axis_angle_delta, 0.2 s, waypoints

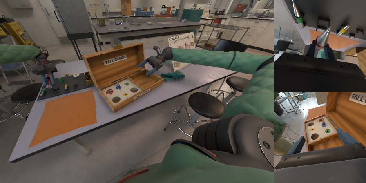R 607 -350 142, 3 93 -36, 100 -3 0, 110. L 829 233 88, -68 4 -73, -6 -100 0, 28. Base. Head -29 43. Camera 135 -43 464, 64 -35 -68, -48 -88 0

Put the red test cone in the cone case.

right position: -0.1 0.0 0.0; rotation: 0.26 -0.96 -0.12 0.1
left position: -2.9 -1.9 2.9; rotation: -0.03 -1.00 0.07 6.7; gripper: 0.0
base: 0.0 0.0 0.0
